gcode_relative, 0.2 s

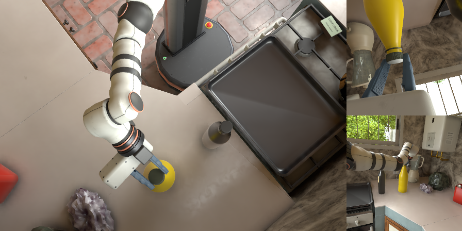R 487 -592 300, 74 12 -66, -15 99 0, 39. Camera 510 -570 1030, -15 12 -98, 62 78 0

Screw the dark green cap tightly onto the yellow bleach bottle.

G91 G1 X-0.1 Y0.0 Z0.0 A0.0 B0.0 C0.0 S28.7
